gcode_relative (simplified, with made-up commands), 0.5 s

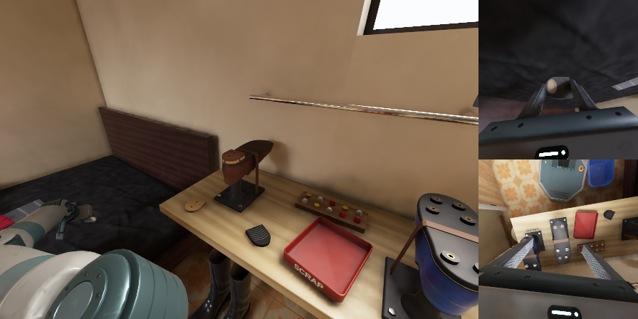R 521 33 1170, 0 0 -100, 0 100 0, 128. L -51 1078 549, 20 66 -72, -95 30 0, 62. Base. Head 54 26. Camera 105 78 1210, 53 72 -44, 81 -59 0

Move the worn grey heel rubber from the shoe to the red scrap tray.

T2 G91 G1 X1.2 Y-1.5 Z11.3 A0.0 B0.0 C0.0 S52.1
